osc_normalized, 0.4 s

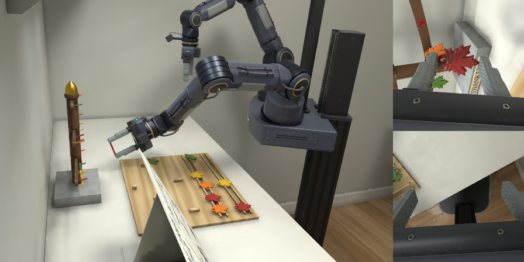R 446 3 286, 0 0 -100, 0 -100 0, 110. L 635 377 94, 76 55 -35, -32 -15 -94, 53. Base. Camera 252 1440 591, 9 -93 -36, -99 -12 6

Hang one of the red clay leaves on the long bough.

[0.000, 0.000, 0.000, 0.000, 0.000, 0.000, -1.00, 0.331, 0.115, 0.052, 0.134, -0.288, -0.007, 0.15, 0.000, 0.000, 0.000]
